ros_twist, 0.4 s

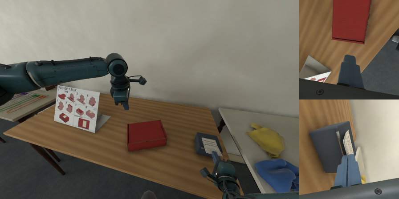R 402 -331 876, 94 -26 -24, 23 -6 97, 0. L 503 106 1101, 21 0 -98, -98 -4 -21, 0. Base. Camera 119 -1 1384, 85 0 -53, -1 -100 0

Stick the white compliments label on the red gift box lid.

right_twist: {linear: {x: -0.042, y: 0.012, z: 0.081}, angular: {x: 0.00, y: 0.00, z: 0.00}}
right_gripper: {position: 0.000}
left_twist: {linear: {x: 0.000, y: 0.000, z: 0.000}, angular: {x: 0.00, y: 0.00, z: 0.00}}
left_gripper: {position: 0.000}
cmd_vel: {linear: {x: 0.000, y: 0.000}, angular: {z: 0.000}}
